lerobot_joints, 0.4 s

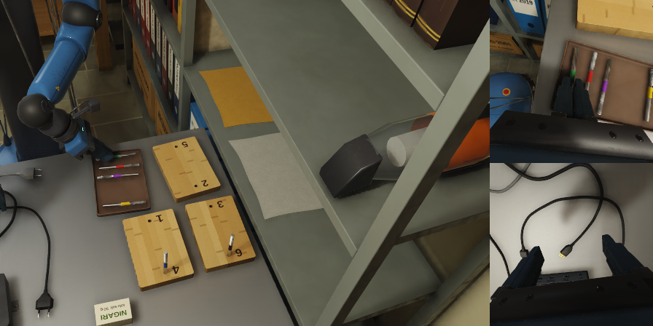R joints -6 21 85 0 -106 6, 558 -162 99, 0 0 -100, 0 100 0, 94. L joints -32 6 84 -35 -105 -68, 433 140 28, 8 61 -79, 99 -10 3, 7. Torso joints 733. Camera 1306 -16 1035, -55 36 -76, 42 90 12
{"right_j1.pos": -6.4, "right_j2.pos": 21.1, "right_j3.pos": 84.7, "right_j4.pos": 0.0, "right_j5.pos": -105.9, "right_j6.pos": 6.4, "right_grip.pos": 100, "left_j1.pos": -32.3, "left_j2.pos": 6.4, "left_j3.pos": 83.8, "left_j4.pos": -35.3, "left_j5.pos": -104.9, "left_j6.pos": -67.6, "left_grip.pos": 7, "t1.pos": 732.7}

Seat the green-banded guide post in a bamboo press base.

{"right_j1.pos": -6.4, "right_j2.pos": 21.2, "right_j3.pos": 84.7, "right_j4.pos": 0.0, "right_j5.pos": -105.8, "right_j6.pos": 6.4, "right_grip.pos": 100, "left_j1.pos": -24.8, "left_j2.pos": 2.8, "left_j3.pos": 97.4, "left_j4.pos": -28.0, "left_j5.pos": -103.2, "left_j6.pos": -65.2, "left_grip.pos": 0, "t1.pos": 732.7}
